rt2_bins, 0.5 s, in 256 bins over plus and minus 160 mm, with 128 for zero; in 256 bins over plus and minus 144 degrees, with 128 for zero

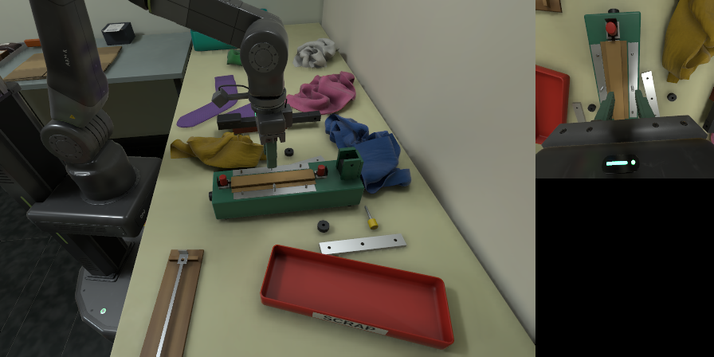R 539 -58 125, 1 -2 -100, -25 97 -2, 36. Base. Camera 597 -527 529, -10 70 -71, 99 10 -4

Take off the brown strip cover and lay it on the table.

0 121 114 115 129 128 126 171 128 128 128
